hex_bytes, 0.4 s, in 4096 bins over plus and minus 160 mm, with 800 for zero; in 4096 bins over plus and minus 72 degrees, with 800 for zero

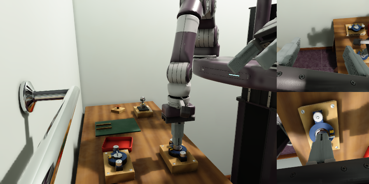R 120 324 618, -1 100 1, -98 0 -21, 2. L 222 51 418, -75 63 -19, -6 22 97, 94. Base. Camera 401, -1 25 97, 100 2 0

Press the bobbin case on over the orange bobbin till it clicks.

7E97CC81B800800800FEE800800800800800800000800800800
